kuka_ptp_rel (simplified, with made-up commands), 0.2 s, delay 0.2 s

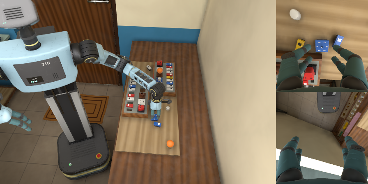R joints 127 44 -101 115 -60 93 159, 380 -130 427, 0 0 -100, 0 100 0, 112, tips 19 -66 131, 19 66 131, -19 66 131, -19 -66 131. L joints -28 36 39 100 -135 95 -41, 261 549 82, -1 0 -100, 95 -31 0, 54, tips 18 35 131, 19 -35 131, -19 -35 131, -19 35 131. Torso joints 806. Base. Camera 926 226 1132, -62 20 -76, 30 95 0

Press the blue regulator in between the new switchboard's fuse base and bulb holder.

L: PTP_REL {A1 0.71, A2 -0.38, A3 -1.84, A4 -2.42, A5 -0.91, A6 -2.48, A7 -0.58}
L: GRIP(54.5)
